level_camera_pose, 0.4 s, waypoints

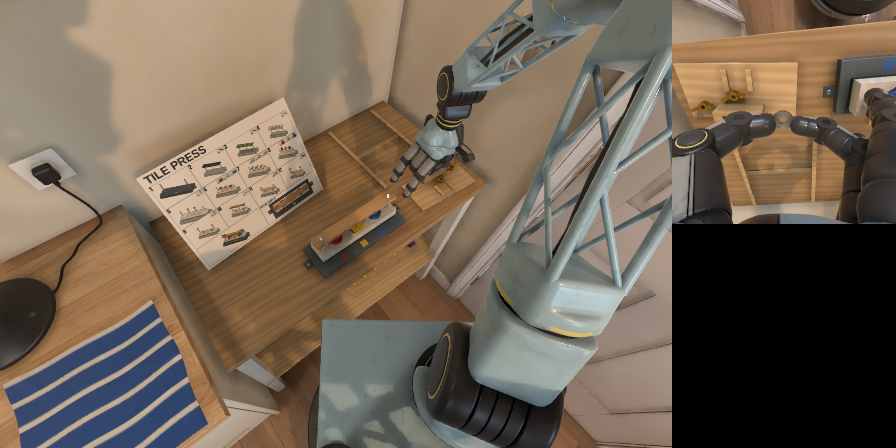R 265 718 612, 0 100 -1, -88 -1 -48, 14, tips 0 -21 158, 30 97 176, 0 17 160, -30 98 176. Base. Head 1 59. Camera 1646, 0 85 52, 100 0 0
R566679403500600499412499452014t500500500i500500500m500500500r500500500 B500500500 E500500

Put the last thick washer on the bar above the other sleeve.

R542675392499600499413499452000t500506497m500492496r500499500 E500501
